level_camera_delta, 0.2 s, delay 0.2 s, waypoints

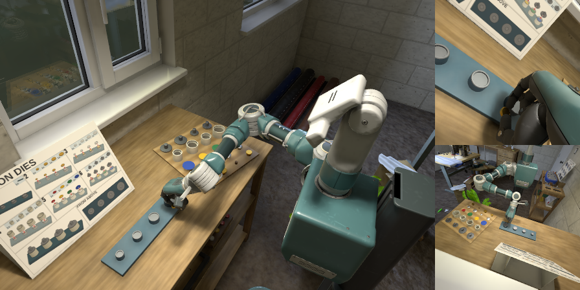R -101 834 640, 0 100 -1, -86 0 51, 4, tips 18 33 106, 18 59 108, 6 45 62, -10 43 56, -22 42 51. Base. Camera 889, 4 65 76, 100 -6 0

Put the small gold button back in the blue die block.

R433500422500470500496t500505497i501493496m500499501r500499500l500500500 B500501500
